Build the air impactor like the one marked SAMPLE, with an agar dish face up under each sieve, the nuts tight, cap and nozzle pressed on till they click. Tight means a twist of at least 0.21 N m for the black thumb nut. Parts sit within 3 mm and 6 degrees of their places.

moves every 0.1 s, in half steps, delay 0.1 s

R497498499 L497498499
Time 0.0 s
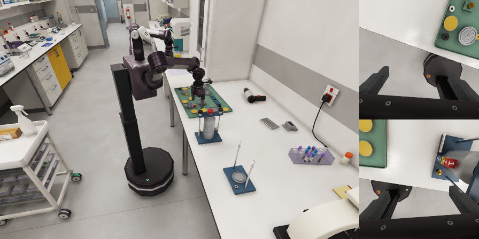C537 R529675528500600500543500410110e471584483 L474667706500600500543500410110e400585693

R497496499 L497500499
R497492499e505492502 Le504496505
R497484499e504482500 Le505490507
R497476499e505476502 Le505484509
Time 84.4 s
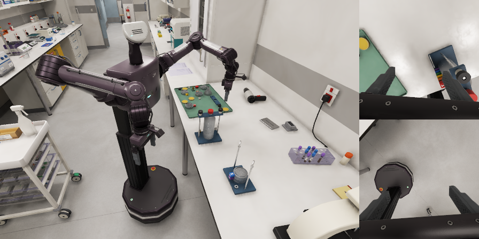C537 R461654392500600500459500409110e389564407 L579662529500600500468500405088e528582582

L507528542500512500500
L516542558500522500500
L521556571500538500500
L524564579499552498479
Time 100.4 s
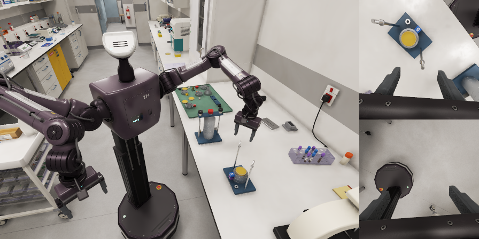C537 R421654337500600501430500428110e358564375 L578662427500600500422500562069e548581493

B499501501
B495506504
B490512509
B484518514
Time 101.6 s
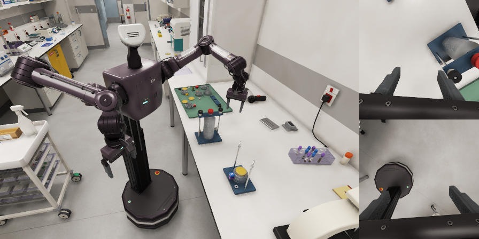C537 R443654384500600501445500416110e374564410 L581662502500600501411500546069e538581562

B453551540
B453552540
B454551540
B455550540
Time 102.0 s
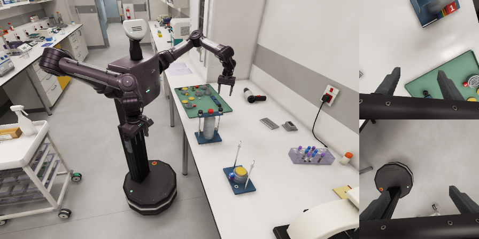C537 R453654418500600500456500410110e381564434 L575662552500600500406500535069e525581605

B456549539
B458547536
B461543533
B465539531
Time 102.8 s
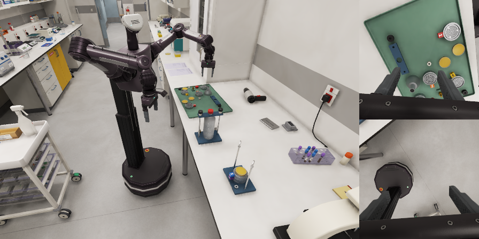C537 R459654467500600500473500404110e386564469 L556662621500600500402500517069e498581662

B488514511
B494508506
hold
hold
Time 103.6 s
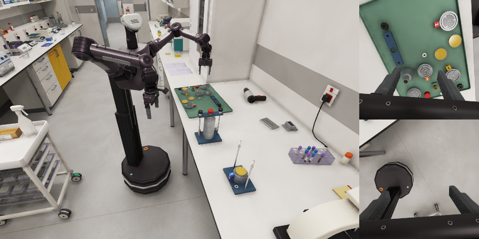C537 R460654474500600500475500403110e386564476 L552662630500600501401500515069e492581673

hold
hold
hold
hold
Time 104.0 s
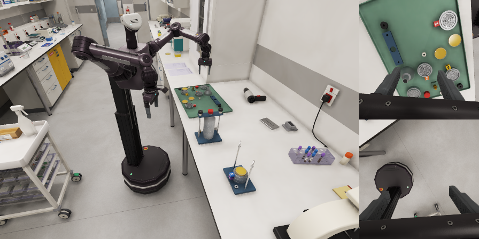C537 R460654474500600500475500403110e386564476 L552662631500600500401500515069e492581673

L497504510
L500514522500504500500
L503526537500514500500
L507538551500528500500
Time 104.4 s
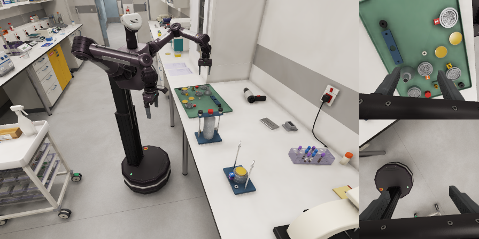C537 R460654474500600500475500403110e386564476 L552664634500600501402500517069e492582674

L508546561500544500500
L509548563499556498524
L509546563499562498500
L507546564500564500500e500528517
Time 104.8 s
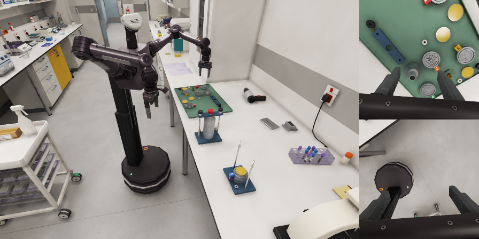C537 R460654474500600500475500403110e386564476 L555676649500600500417500556069e490587680

L506546562500564500500e505540518
L509548563500564500500e500544522
L509548563499564498500e502542516
L509548563499564498500e502536512
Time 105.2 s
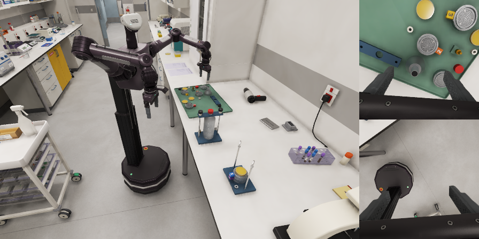C537 R460654474500600500475500403110e386564476 L557687662500600500453500588093e490596685

L509546563500564500500e504540509
L508546561502564499500e505542507
L506548562502564499500e507536502
L508546561499564498500e509530496
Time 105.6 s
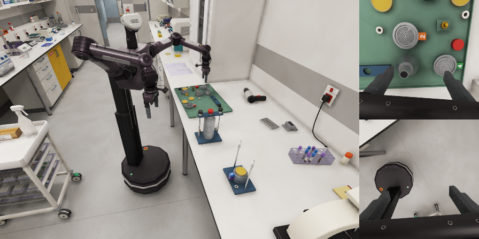C537 R460654475500600500475500403110e386564476 L559698677499600501500499600093e490604687

L510546560499564498500e509534496
L508546561500562500500e514538492
L506544560500550500500e517538487
L507540553502536499500e518534480
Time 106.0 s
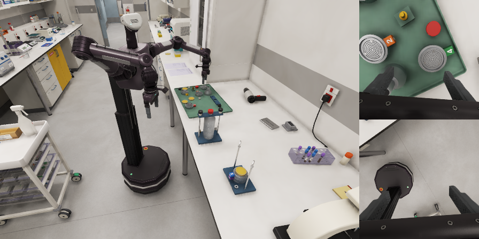C537 R460654475500600500475500403110e386564476 L562708690499600500543500590093e492612686

L504528539501520497500e514524486
Re506498498 L502516523e510516488
L497506510500502500500
hold
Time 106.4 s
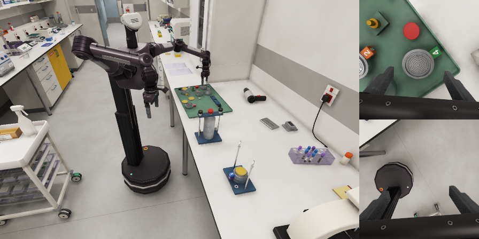C537 R460654475500600500475500403110e386564476 L563713696500600500552500586093e494615684

hold
L497498499
hold
L497500499
L497506499
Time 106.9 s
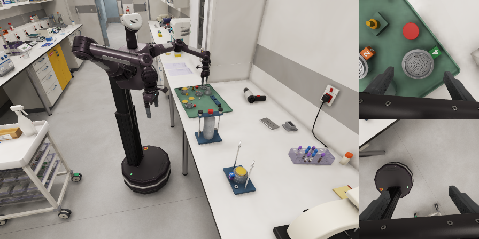C537 R460654475500600500475500403110e386564476 L563713696500600500552500586093e494615684

L497514497500498500500
L497528497
L497540497
L497544497
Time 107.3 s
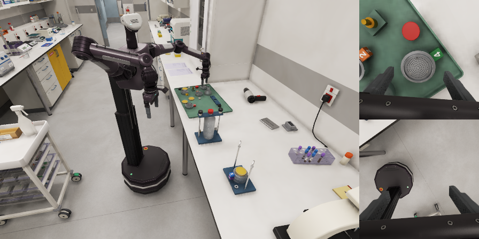C537 R460654475500600500475500403110e386564476 L563718696500600500551500586093e495617682

L497540499
L497530497
L497516499499500498477
L497506499
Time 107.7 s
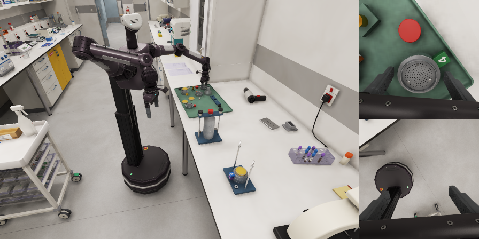C537 R460654475500600500475500403110e386564476 L563727696500600500551500586093e497623679

L496500500
hold
hold
hold
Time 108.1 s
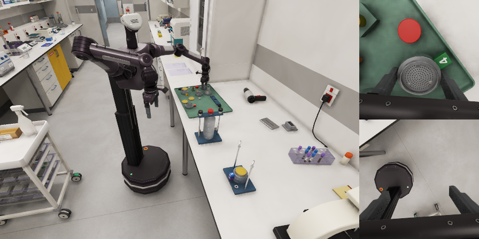C537 R460654475500600500475500403110e386564476 L563727696500600500551500586076e497623680

L497496499
L497486499502500499493
L496472500
L497450497500498500500
L495432491500494500500
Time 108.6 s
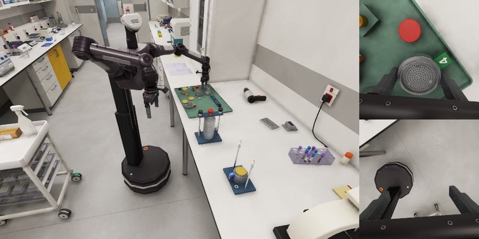C537 R460654475500600500475500403110e386564476 L563723696500600501551499586076e495620682

L491422471500476500500
L488420451498456501500
L487430439498442501500
L487440437501436502500
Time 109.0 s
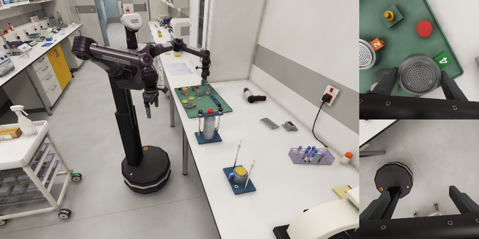C537 R460654475500600500475500403110e386564476 L562709690501600500534500594076e491614687

L487446437501436502500
L486446435500436500500e499474498
L486448435500434500500e503462492
L487448437500434500500e505464490
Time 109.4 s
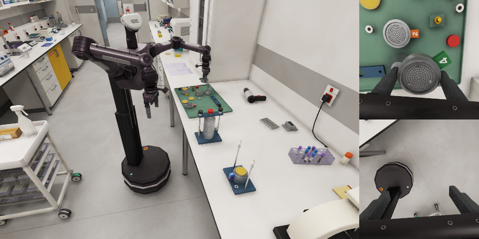C537 R460654475500600500475500403110e386564476 L559695674500600501480500598076e489607689

L485448437498434501500e508468486
L484448435498434501500e509466484
L486446435500436500500e511464479
L487448437500436500500e510464477
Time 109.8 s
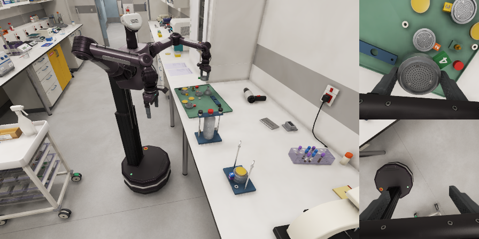C537 R460654475500600500475500403110e386564476 L557684660500600500435500576076e489599687

L487448437500434500500e513460472
L487448437500434500500e510456470
L487446437498434501500e511454466
L485448437498438501500e510458464
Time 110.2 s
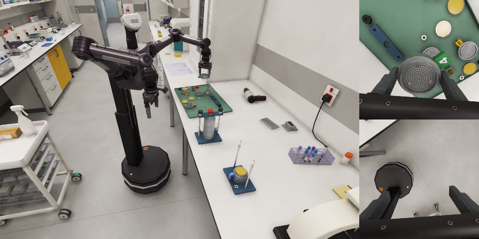C537 R460654474500600500475500403110e386564476 L554673646501600500407500536076e491590681

L485450439500450500500e509458462
L488454445500464500500e507458461
L491464459500480500500e504466466
L493478475498492501500e503478475
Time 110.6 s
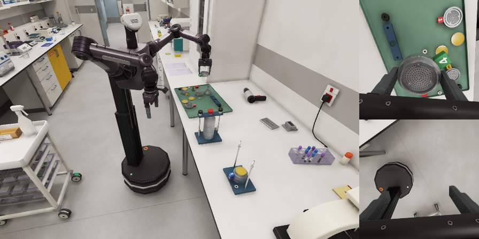C537 R460654474500600500475500403110e386564476 L552663633501600500400501503076e491581675

L495490491
L497496499500500500500
hold
hold
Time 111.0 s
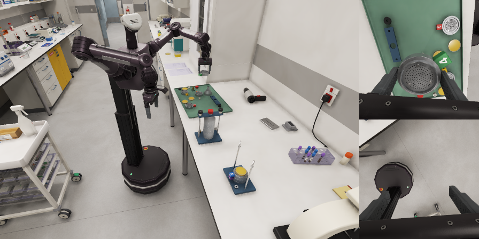C537 R460654474500600500475500403110e386564476 L552661631500600500400500501076e491580673

hold
hold
B501499499
B505494496
B510488491
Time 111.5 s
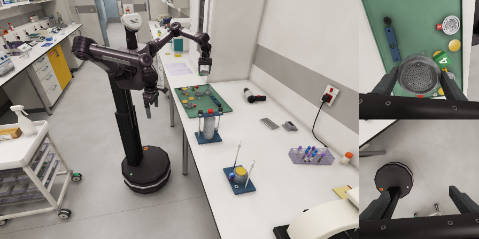C537 R460654474500600500475500403110e386564475 L552661631500600500400500501076e492580672

B515481486
B520475481
B525469477
B529464473
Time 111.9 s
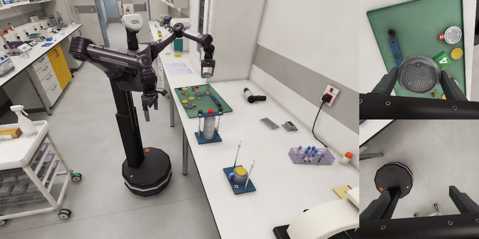C537 R459654464500600500471500404110e386564468 L558661617500600500400500505076e499580660

B533460469
B536456466
B538452464
B539449462
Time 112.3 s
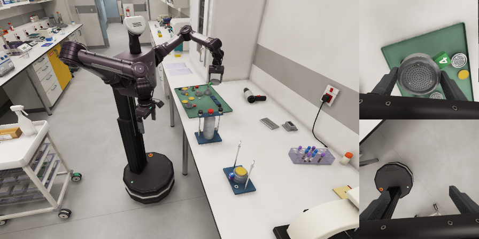C537 R456654435500600500461500408110e383564444 L570661576500600500401500516076e519580621

B541447460
B543446459
B543445459
B542445459
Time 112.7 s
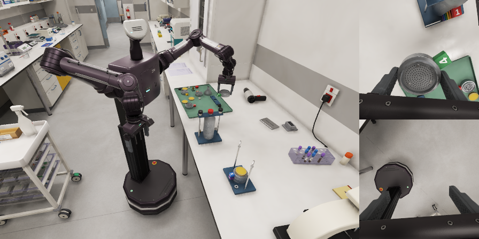C537 R450654406500600500452500412110e379564426 L578661534500600500403500526076e530580590

B542447460
L495496504 B541449462
B538451464
B535455466
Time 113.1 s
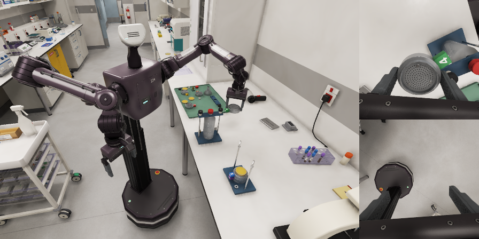C537 R437654370500600501440500420110e368564398 L582661480500600500408500539076e543580537

B532459469
B529464472
B525469476
B521475481
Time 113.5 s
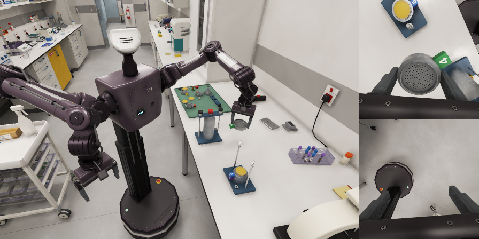C537 R425654347500600501433500426110e360564383 L580661443500600501412500547076e546580506

B516480486
B511487490
B506493494
hold
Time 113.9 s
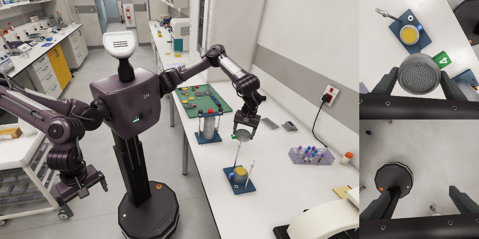C537 R420654337500600501430500429110e357564377 L578661427500600501414500551076e547580494

hold
hold
hold
hold
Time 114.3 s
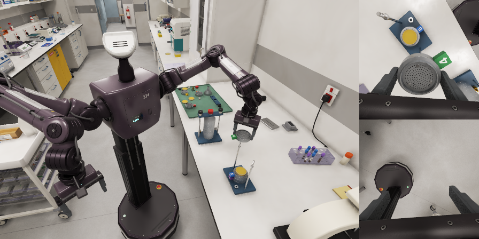C537 R420654338500600500430500429110e357564377 L578661428500600500414500551076e547580494

hold
hold
hold
hold
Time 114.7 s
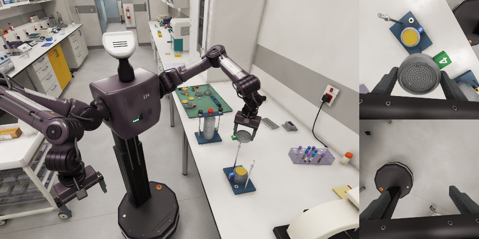C537 R420654337500600501430500429110e357564377 L578661427500600500414500551076e547580494

hold
L501500491
L502502476
L504508454
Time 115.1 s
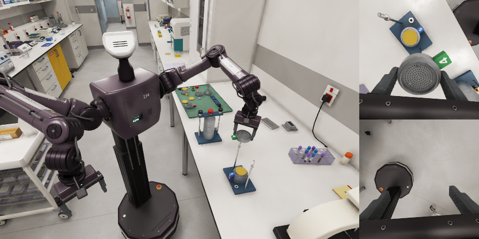C537 R420654338500600500430500429110e357564376 L578661426500600500414500551076e547580491

L506516438
L506536444
L505556462
L502578484
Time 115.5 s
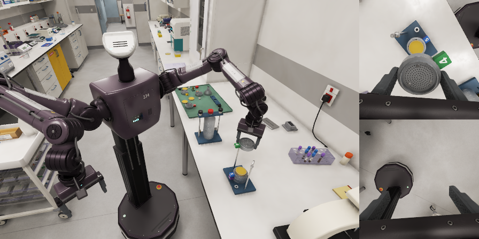C537 R420654337500600500430500429110e357564377 L580668413500600501414500551076e548584478

L502594499497498499500e515542484
L500604504e517552487
L500602504e518564487
L500588504e515560488
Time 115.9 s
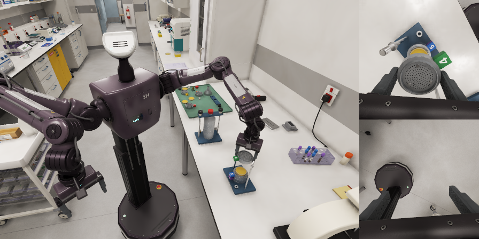C537 R420654338500600500430500429110e357564377 L580689412500600500414500550076e552595476

L499568503e510554488
L498544501e506538493
L497526503
L497510503
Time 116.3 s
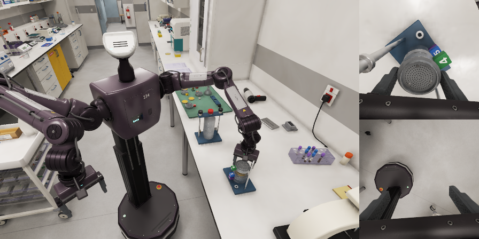C537 R420654338500600500430500429110e357564377 L581702412500600500414500550076e553602475

hold
hold
hold
L501506502
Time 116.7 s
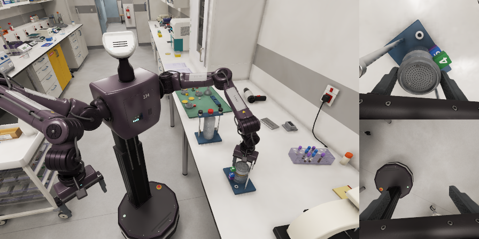C537 R420654338500600500430500429110e357564377 L580704412500600500414500550076e554603475

L501514504
L500518504
L499520503
L498520501
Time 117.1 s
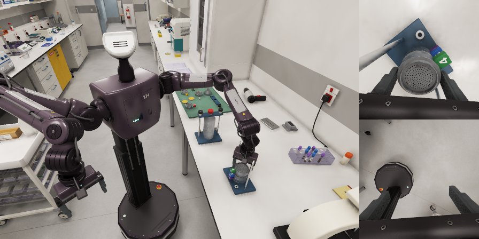C537 R420654338500600500430500429110e357564377 L581708412500600500414500550076e554606475

L497518503
L499510503
hold
hold
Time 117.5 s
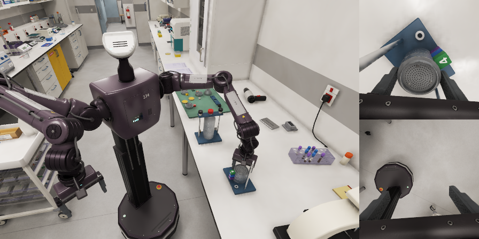C537 R420654338500600500430500429110e357564377 L581710412500600500414500550076e554607474

hold
L499502503500500500512
hold
hold
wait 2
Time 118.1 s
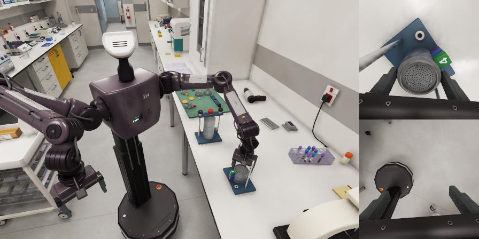C537 R420654338500600500430500429110e357564377 L581710412500600500414500550088e554607474

hold
L499496503
L499484503
L499470503
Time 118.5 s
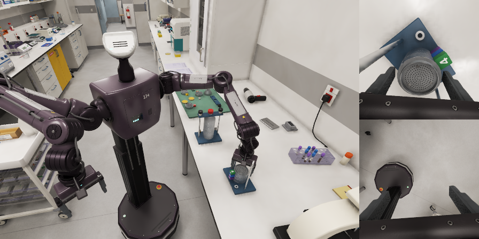C537 R420654338500600500430500429110e357564377 L581709412500600500414500550088e554607474

L499446503
L499420503
L496400501
L497390503e489446504
